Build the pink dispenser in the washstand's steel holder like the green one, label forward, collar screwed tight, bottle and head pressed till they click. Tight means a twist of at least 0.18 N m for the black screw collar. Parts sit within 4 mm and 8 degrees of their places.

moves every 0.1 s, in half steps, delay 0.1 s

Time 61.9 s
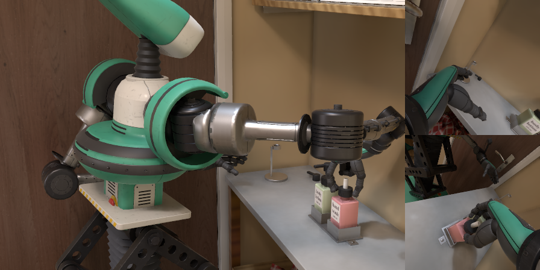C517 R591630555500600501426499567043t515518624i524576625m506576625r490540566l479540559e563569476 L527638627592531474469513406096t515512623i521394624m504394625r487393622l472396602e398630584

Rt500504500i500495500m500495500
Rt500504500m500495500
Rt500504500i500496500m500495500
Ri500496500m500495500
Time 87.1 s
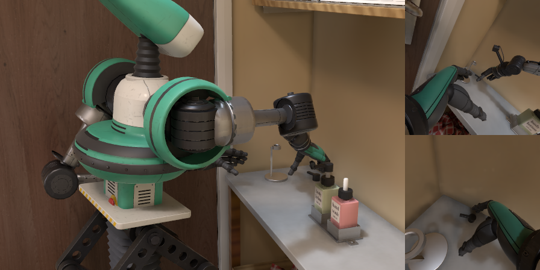C517 R587654651489594532595500531096t515488623i524605624m507606625r490541566l479539560e556579548 L527638627592531474469513406096t515512623i521394624m504394625r487393622l472396602e398630584

R502526500
R500516500
hold
hold
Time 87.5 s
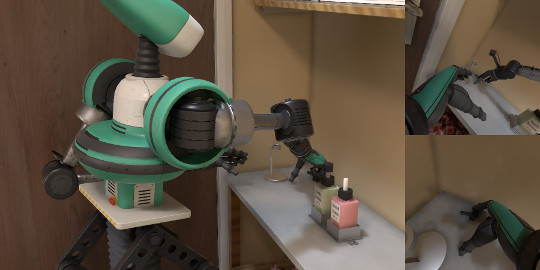C517 R587659651489594533595500531096t515488623i524605624m507606625r490541566l479539560e555583550 L527638627592531474469513406096t515512623i521394624m504394625r487393622l472396602e398630584

Rt500504501i500497501m499497500
Rt500510502i500492501m499492500
Rt500514501i500488501m500488500
Rt500512501i500489500m500488500
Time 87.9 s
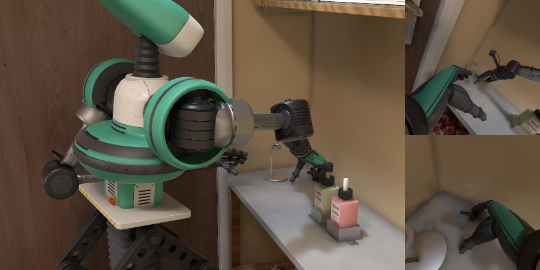C517 R587659651489594533595500531091t515494624i524599626m506601625r490541566l479539560e555582550 L527638627592531474469513406096t515512623i521394624m504394625r487393622l472396602e398630584

Rt500507500i500490500m500488500
Ri500490500m500488500
Rt500502498i500490500m500488500
Rt500508500i500490500m500488500
